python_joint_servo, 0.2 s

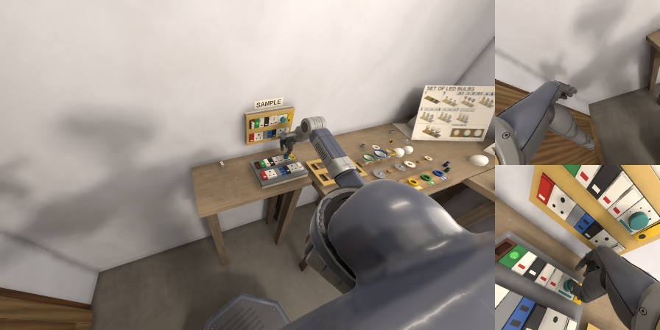R joints 78 60 -61 73 53 -67 -3, 505 -550 67, 1 -1 -100, 96 -27 1, 12, tips 15 30 121, 15 71 126, 6 43 74, -10 40 66, -21 39 60. L joints 83 93 -46 114 91 -97 32, 385 325 314, 0 0 -100, -100 0 0, 96, tips 15 12 123, 21 -106 124, 4 -106 125, -13 -107 122, -28 -104 102. Torso joints 522. Base. Head -35 45. Camera 93 -40 588, 59 -41 -70, -57 -82 0
right.servo_j([1.361, 1.040, -1.066, 1.271, 0.926, -1.172, -0.052])
right.gripper.move(0.012)
right.move_thumb(0.015, 0.030, 0.121)
right.move_index(0.015, 0.071, 0.126)
right.move_middle(0.006, 0.043, 0.074)
right.move_ring(-0.010, 0.040, 0.066)
right.move_little(-0.021, 0.039, 0.060)
left.servo_j([1.443, 1.630, -0.808, 1.990, 1.595, -1.696, 0.557])
left.gripper.move(0.096)
left.move_thumb(0.015, 0.012, 0.123)
left.move_index(0.021, -0.106, 0.124)
left.move_middle(0.004, -0.106, 0.125)
left.move_ring(-0.013, -0.107, 0.122)
left.move_little(-0.028, -0.104, 0.102)
torso.move(0.522)
base.move(0.000, 0.000, 0.000)
head.move(-0.604, 0.778)

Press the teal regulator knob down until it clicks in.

right.servo_j([1.363, 1.000, -1.086, 1.245, 0.910, -1.132, -0.071])
right.gripper.move(0.026)
right.move_thumb(0.017, 0.016, 0.127)
right.move_index(0.015, 0.070, 0.126)
right.move_ring(-0.010, 0.040, 0.065)
left.servo_j([1.428, 1.645, -0.810, 1.981, 1.596, -1.698, 0.567])
torso.move(0.521)
